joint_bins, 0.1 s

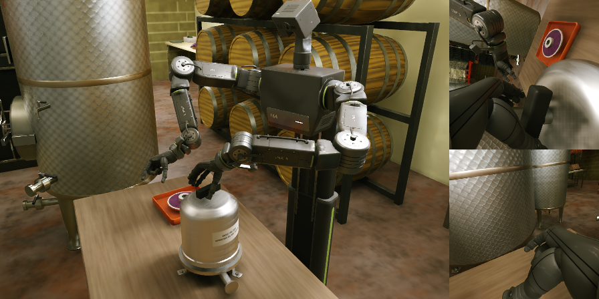R joints 108 36 -146 111 20 -63 -168, 597 -231 234, 65 34 -68, 46 -89 0, 45, tips 12 0 105, 12 78 106, 5 37 62, -8 34 55, -18 32 50. L joints 72 33 -76 89 92 -49 -66, 581 19 278, 48 -14 -87, 25 97 -1, 78, tips 13 6 104, 18 -85 105, 3 -85 105, -11 -84 102, -23 -83 88. Torso joints 927. Camera 1203 744 802, -65 -66 -38, -71 71 -1

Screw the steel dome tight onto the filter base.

128 128 128 128 128 128 128 143 128 128 128 128 128 128 128 128 128 128 128 128 128 128 128 131 125 125 123 132 127 127 250 128 128 128 128 128 128 128 128 128 128 128 128 128 128 128 128
